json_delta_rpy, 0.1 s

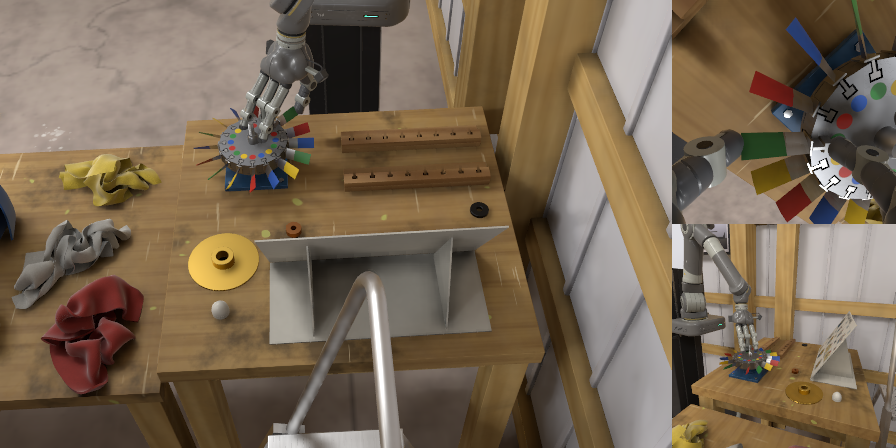R 493 -82 99, 15 -12 -98, 77 -61 19, 68, tips 0 -45 176, 30 95 176, 0 46 178, -30 95 177. Base. Camera 1717 162 1217, -63 -7 -77, -8 100 -3

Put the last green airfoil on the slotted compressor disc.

{"arm": {"grip": 0.36, "thumb": {"thumb_x": 0.0, "thumb_y": -7.0, "thumb_z": 1.0}, "middle": {"middle_x": 0.0, "middle_y": 9.0, "middle_z": 1.0}}}
